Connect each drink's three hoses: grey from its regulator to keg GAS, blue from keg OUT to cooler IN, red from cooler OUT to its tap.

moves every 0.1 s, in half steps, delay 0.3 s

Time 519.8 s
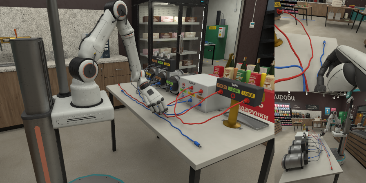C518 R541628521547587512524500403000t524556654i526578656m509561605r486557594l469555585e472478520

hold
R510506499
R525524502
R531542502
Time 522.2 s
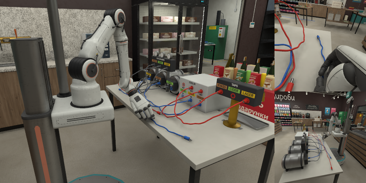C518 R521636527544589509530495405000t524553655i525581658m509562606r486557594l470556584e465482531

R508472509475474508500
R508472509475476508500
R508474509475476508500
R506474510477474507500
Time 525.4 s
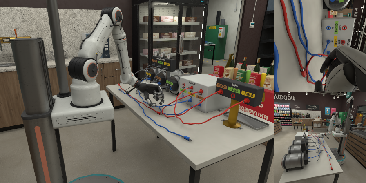C518 R534625543544563435583500556014t524541655i524592656m509562606r486557594l470556584e462483534

hold
hold
R505516496498502504500t500505500i500497500
R510536497497506508500t500507500i501492500
R511546498495508510500i501490500
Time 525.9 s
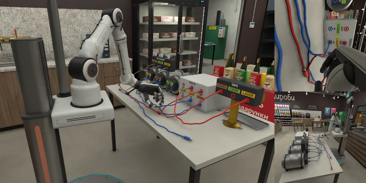C518 R534625543544563436583500556014t524541655i524592656m509562606r486557594l470556584e462483534

R509544498497506508500t500503500i501495500
R505534496500502506500i500496500
R499522496t500501500i500498500
R485508492t500503500
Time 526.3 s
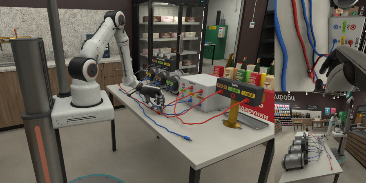C518 R536633543537563432585507553004t524548655i525584657m509561606r486557594l470556584e467489538

R470504484t500501499i500497499
R466502482500500500500t501508496i502490495m500500497r500500497l500500498
R469496482t501506497i502491496l500500497
R479474491500500497500t501502499i501497498l500500498
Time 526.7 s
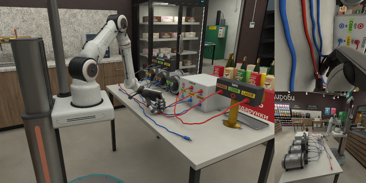C518 R534637542536564432585508552001t524550655i525584657m509561606r486557594l470556584e467491539

R492450499502500496500t500496500i499505500m500500501r500500501l501500501
R495442504503500492500t499491501i498511500m500500503r500500503l500500502
R494448505504500489500i498512501l500500502
R495470504502502493500
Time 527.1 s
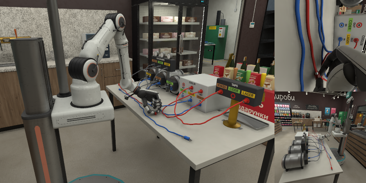C518 R529634539537564432585506552000t525551654i526580656m509561603r486557591l470556582e463486537

R498490501500502497500t500498500
hold
hold
R499518496500504500500t501498500i500501500
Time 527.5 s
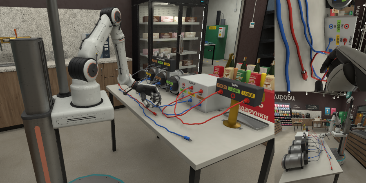C518 R528625541540563434585500552014t524542655i524592656m509561606r486557594l469556584e460482535

R499540496500510500500t500498500
R499554496500512500500i500501500
R499554496500510500500
R498542494
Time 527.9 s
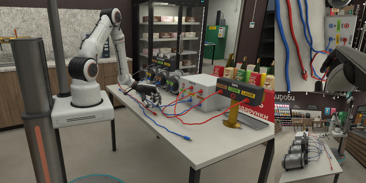C518 R528628540539563433587500550015t524540655i524593656m509561606r486557594l469556584e462486538

R497528497503502500500
R499512498
hold
hold
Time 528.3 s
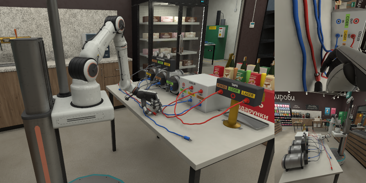C518 R528638540534563430590500544017t524539655i524593656m509561606r486557594l469556584e465494544

Rt502503500i500498500
Rt502506500i501495500
hold
Ri500495500
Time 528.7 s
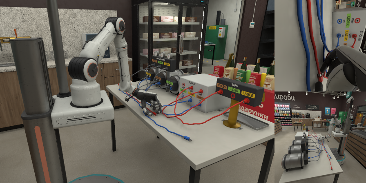C518 R528639540534564431590500544016t523539654i524593656m509561606r486557594l469556584e465494544

Ri500495500
hold
Rt501502500i501495500
Rt501503500i501495500
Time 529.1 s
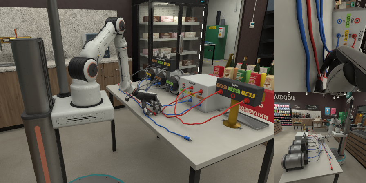C518 R528639540534564431590500544009t524545654i525589656m509561606r486557594l469556584e465494544

Ri501495500
Rt500503501i500495500
Rt500503501i500495500
Rt501503500i501495500
Rt501504498i501494497m500501499r500500499
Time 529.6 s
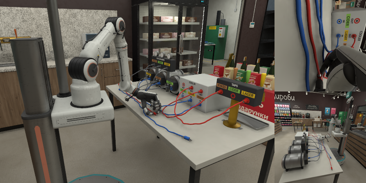C518 R528639540535564431590499544004t524547654i525585657m509561606r486557594l469556584e465494544

R498504494498500501500t502515492i503484491m500500496r500501496l501501497
Rt504525485i506475483m500499495r500500496l501501496
Rt504527485i506473483m500500495r500500496
Rt504528485i506472482m500500495r500500496l501501497
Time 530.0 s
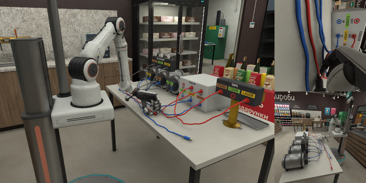C518 R528639540535564431590499544002t524549654i525583657m509562605r486557593l469556584e465494544

Rm500500495r500500496l501501497
Rm500500496r500501496l501501497
Rm500500496r500501496l500501497
Rm500500496r500501496l500501497
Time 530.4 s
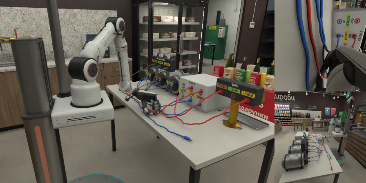C518 R528639540534564431590500544000t524551654i526583656m509562598r486557588l470557579e465494544

R496500495m500500496r500501496l500501497
R496478495500496500500
R502450493499492498500m500501497r499501497l500501497
R518426484499482496500t504524486i505475484r499501498
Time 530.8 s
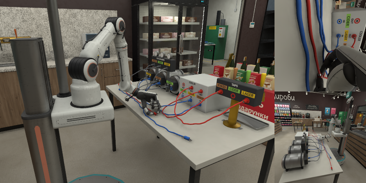C518 R528639540534564431590500544000t524551654i526583656m509561593r486558583l470559575e465494544

R536418474499474493500t503520489i504478487m500501497r499501497l500501497
R551426464498468489500t502516492i503482490m500501497r500501497l499501497
R560434459497466487500m500502498r500502498l500500499
R563438457497464487500t503520490i504479488m500502500r500503500
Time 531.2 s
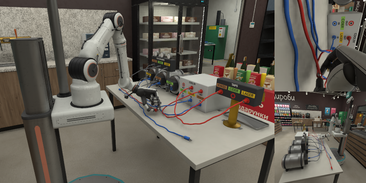C518 R531627538543562434585498553001t524550654i526582657m509562589r486559580l469560572e463483533

R564440458498464486500t503523488i505477486m500501501r499502501l501499501
R564442458498464486500t504525486i506474484l501500501
R563442457498464486500t504528484i505472481l501500501
R563446457500466487500m500500501
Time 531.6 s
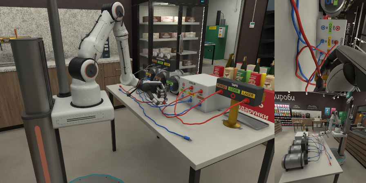C518 R545613531563557447567493573002t524550654i526582657m509565587r486561578l468560571e467474517

R563450459499468490500
R563454459498468491500
R563458459498468494500
R563464459497470497500
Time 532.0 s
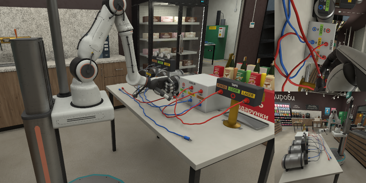C518 R560601523580549466545489589002t524550654i526582657m509565588r485562579l468560572e470469499

R564466461499470498500
R564468461498470501500
R567470458497470503500
R570474458495470504500
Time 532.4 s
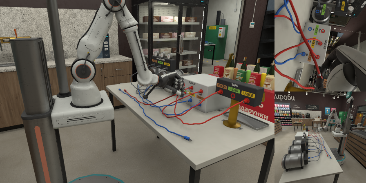C518 R574592516588546484523490597002t524550654i526582657m509565589r485562579l468560572e471467485

R571478457495470507500
R576480456494468511500
R580482455492466512500
R578486456492468512500
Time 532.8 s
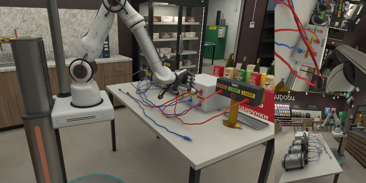C518 R589587509588547503501493600002t524550654i526582657m509565589r485562579l468560572e476470476

R575488459492470512500
R568488465494474511500
R563490469494476508500
R560490475494478508500
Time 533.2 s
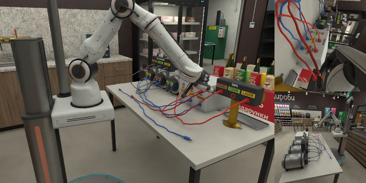C518 R606584500581555521477498597002t524550654i526582657m509565589r485562579l468560572e489480469

R557498490497484505500
R549506505498492501500
R529506512499496498500
R508496506
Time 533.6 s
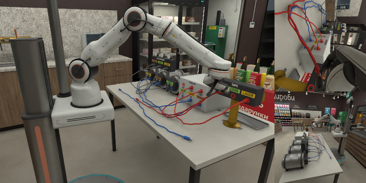C518 R620583494571562532459499591002t524550654i526582657m509565589r485562579l468560572e501495465

hold
Rt504525486i506474484m500500499
Rt503521489i504478487m500501497r500501498l500501499
Rt503517492i504482490r500501497l500501498
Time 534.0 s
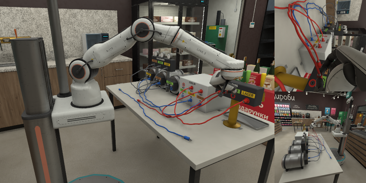C518 R625584495570563534456500590002t524550654i526582657m509565589r485562579l468560572e504499465

R498498504t502512494i503486492r500501498
Ri500486492m500499501r499500500l501499500
R497498503
Rm500499502r500499501l501499502
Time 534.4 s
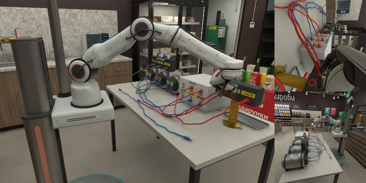C518 R625584495570562534457500590002t524551654i529582657m509566586r485562577l468561570e504499465

hold
hold
hold
R503520503498498504500
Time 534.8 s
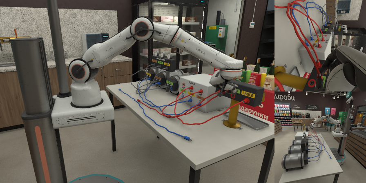C518 R625584496570562534457500590002t524550654i526582657m509564588r485561578l468560571e504499465

R507540505497496508500
R515542508497496508500t502515493i503485492m500500501r500500501
R519528510497498505500t502513494i503487493
R511514506t502515493i503485492
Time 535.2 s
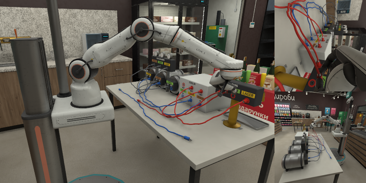C518 R625587496569564534456500590002t524550654i526582657m509564588r485561578l468560571e507503465

Rt502513494i502487493
R497496500
hold
hold
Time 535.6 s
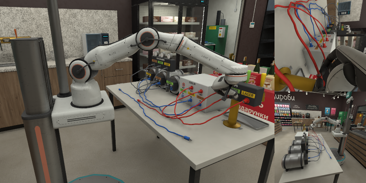C518 R629594497566567534454500589002t524550654i526582657m509564589r486561579l468560572e510509466

R501498504500498500500
R505498506
R505500506500498500500
R504500505
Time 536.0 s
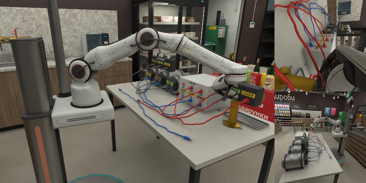C518 R629593497566567534454500589002t524550654i526582657m509564589r486561579l468560572e510510466

R504498505
R504496502
hold
R500498503
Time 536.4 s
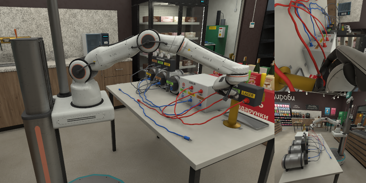C518 R630594499565567535453500588002t524550654i526582657m509564589r486561579l468560572e511512466

Rt502516493i503484491
R498498501t502519491i504481489
Rt503522489i505479487
Rt503526486i505475484
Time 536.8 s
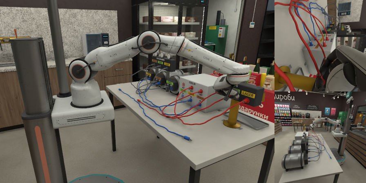C518 R631593499565567535453500588002t525550654i526582657m509564589r486561579l468560572e511513466

R501498502t504529484i506473482
R503498503
R508500506
R515498511
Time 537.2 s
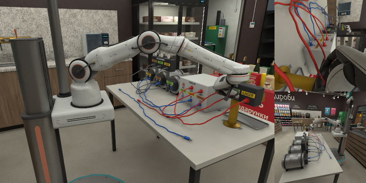C518 R631593499565567535453500588002t525550654i526582657m509564589r486561579l468560572e511513466

R520498511
R519500513
R513498510
R511498506t501522489i504479488
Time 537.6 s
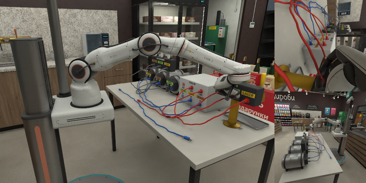C518 R633593500565567535453500588002t526550654i526582656m509564589r486561579l468560572e513516467

Rt499508497i501492497
Rt499500500i500501500
Rt499499500
Rt499498500i500502500
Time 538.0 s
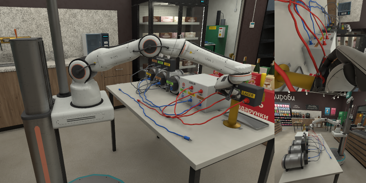C518 R633593500565567535453500588002t528549654i526581656m509564589r486561579l468560572e513517467

R498500501t500497500i500502500
Rt500496500i500504500
hold
Rt500499500i500502500
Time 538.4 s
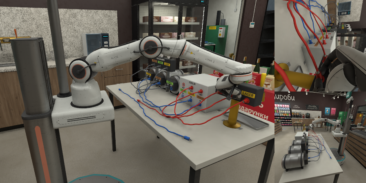C518 R635593501565567535453500588005t527547654i526584656m509564589r486561579l468560572e513518467

Rt500501500
R496498498
R484500493500502497500
R469502485503504495500t497503500i499498500m499497517r500496514l502496513
R459504483503506495500t498505501i500496501
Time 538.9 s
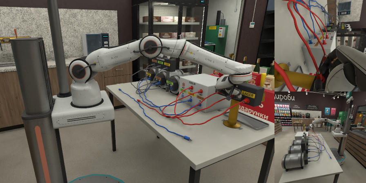C518 R634594501565567535453500588009t527545654i526587656m509564589r486561579l468560572e513517467

R460508484503506495500
R475506492t500504500i501495500
Rt499503500i500494500r500500501
R497498500t499503500i500494500m500501500
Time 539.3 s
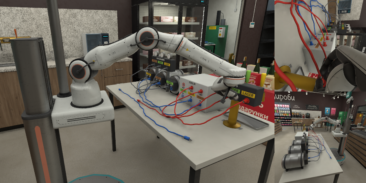C518 R627595497570563534457500590002t525550655i526584657m509561605r486557593l470556584e508506465

R497498500t500503500i500495500
R497496500t501504500i501494500
R498494501t500505500i501494499
R498492501t500505499i500497499
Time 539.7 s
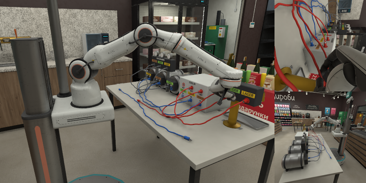C518 R626595497570563534457500590000t524552655i526579658m509561605r486557594l470556585e508505465

R500492500t501507496i501492495r500500499l500500499
R505494503t503519489i504481488m500500496r500501496l500500497
R511496506t504528482i506472480r500500496l501500496
R515496508t505531481i507470479m500500495r500500496l501501496
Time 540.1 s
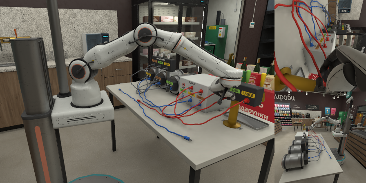C518 R626594497570563534457499590000t524554656i526578658m509562605r486557594l470556585e507505465

R518496508m500500495r500500496l501501496
R519494510t503528485i505473483r500501496
R522494513t503527486m500500496r500501496l501501497
R526494515t503528486m500500496r500501496l500501497
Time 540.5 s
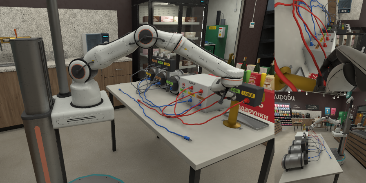C518 R628595497569564534457499590000t526555653i527577655m509562599r486557588l470556580e509507465

R527494516t503528486i505472484m500500496r500501496l500501497
R526492518t503528486m500500496r500501496l500501497
R524490519t503529485i505472484m500501496l500501497
R520490517r499502498
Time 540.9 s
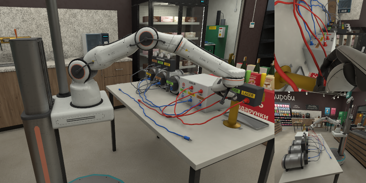C518 R629595497569564534456499590000t526555652i527576654m509562594r486558583l470558576e509509465

R516488515m500502498r499502498
R510488512l500501499
R504490507m500501499r500501499
R497490503
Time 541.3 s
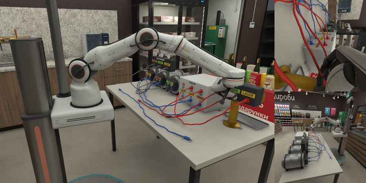C518 R630595498570563534457499590000t526555652i527576654m509563590r486560580l469559573e509509466

R493492501
R496492501i506471482
Rt503529484i506472482
hold
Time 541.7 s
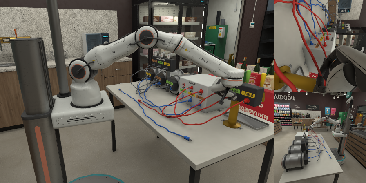C518 R628595498570563534457499590000t526555654i527576656m509564589r486561580l469560572e509507466

hold
Rt503526485i505475484m500499501r500500501l501499501
Rt501513493i503488492m500497505r500497504l502497504
Rt499498499i499504499m500499509r500497509l501498506
Rt498493501i498510501m500501511r500498507l501498507
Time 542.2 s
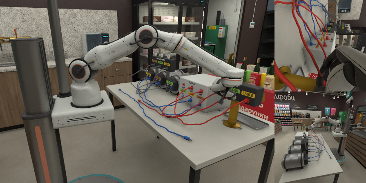C518 R628595498570563534457499590000t526554654i526576656m509564589r486561580l469560572e508507466

Rt498492501i496511501m500500509
Rt499492502m500500503r500500503l500499502
Rt500497501i500502500m500500503r500500503l500500502
Rt501500500i500499500m500500503r500500503l500500502
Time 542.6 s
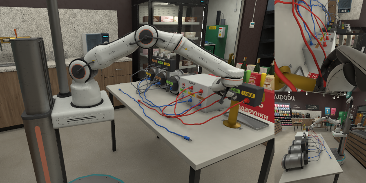C518 R628594498570563534457499590004t524549654i525585657m509563601r486558588l470557580e508507466

R490486498500502500500t500497500i499503500r500500503l500500502
R481462493500506500500t500495500i499504500r500500503l500500502
R466450485499514498500r500499502l501500502
R445460476500522500500
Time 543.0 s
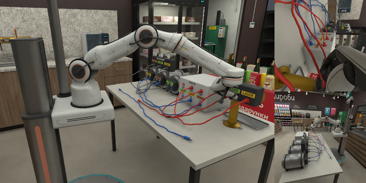C518 R628593498570563533457499590008t525545655i525588657m509562605r486558592l469556582e508505466

R430474471500528500500l501499501
R422484467500532500500
R415492462498536501500
R414504461500538503500
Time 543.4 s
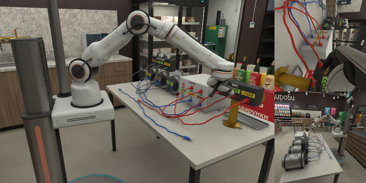C518 R618585492575563522472500596015t524541655i524592657m509562605r486557594l470556584e496488466

R416512464500538503500
R422524467498538501500
R424532467498538501500
R429544469500538500500
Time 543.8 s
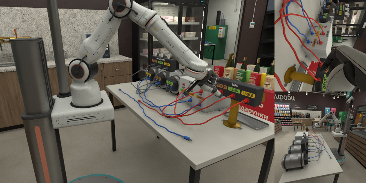C518 R600585483578563500500499600015t524540655i524592657m509562605r486557594l470555584e478472468

R433550471500538500500
R434560470498538501500
R437562473498538501500
R440566473498538501500
